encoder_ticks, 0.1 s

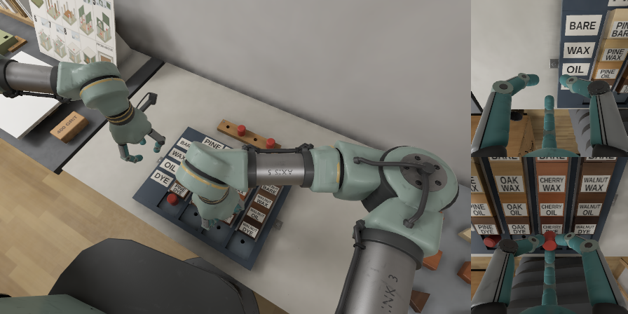R joints 88 17 -93 126 -129 108 25, 340 -21 89, 1 0 -100, -64 -77 -1, 19, tips 0 -17 146, 16 10 146, -14 9 145. L joints 100 49 -108 119 -117 92 -29, 431 235 88, 0 0 -100, 34 -94 0, 40, tips 0 28 146, 24 -14 146, -24 -14 147. Torso joints 387. Base. Camera 212 -118 655, 43 17 -88, 34 -94 -2
3047,2239,993,3484,582,3274,2329,19,0,-17,146,16,10,146,-14,9,145,3186,2609,814,3399,713,3100,1716,40,0,28,146,24,-14,146,-24,-14,147,387,0,0,2048

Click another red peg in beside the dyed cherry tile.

3021,2224,978,3527,552,3278,2386,4,0,1,136,-9,-5,130,8,-4,131,3186,2608,814,3399,713,3100,1716,40,0,28,146,24,-14,146,-24,-14,147,387,0,0,2048
